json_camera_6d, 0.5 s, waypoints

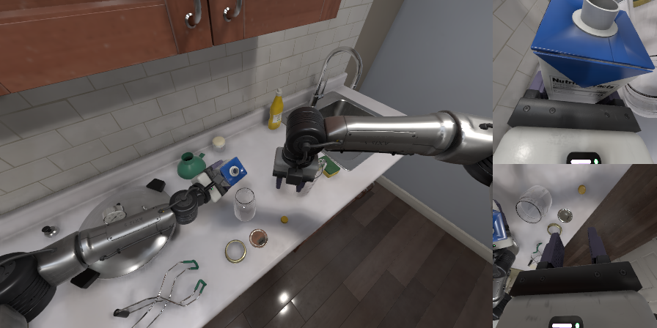R 114 49 488, 0 64 77, 98 15 -13, 42. L -76 32 621, 55 -51 66, 53 83 20, 67. Base. Head -15 50. Camera 664, 0 -64 -77
{"right": {"position": [0.114, 0.049, 0.488], "rotation": [0.196, -0.751, 0.630, 0.981, 0.149, -0.128], "gripper": 0.042}, "left": {"position": [-0.076, 0.032, 0.621], "rotation": [0.648, -0.244, -0.721, 0.528, 0.826, 0.195], "gripper": 0.067}, "base": [0.000, 0.000, 0.000], "head": [-0.265, 0.877]}

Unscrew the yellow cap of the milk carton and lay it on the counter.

{"right": {"position": [0.114, 0.048, 0.488], "rotation": [0.196, -0.752, 0.630, 0.981, 0.150, -0.127], "gripper": 0.042}, "left": {"position": [-0.070, 0.039, 0.620], "rotation": [0.781, 0.016, -0.624, 0.351, 0.816, 0.460], "gripper": 0.064}, "base": [0.000, 0.000, 0.000], "head": [-0.265, 0.877]}
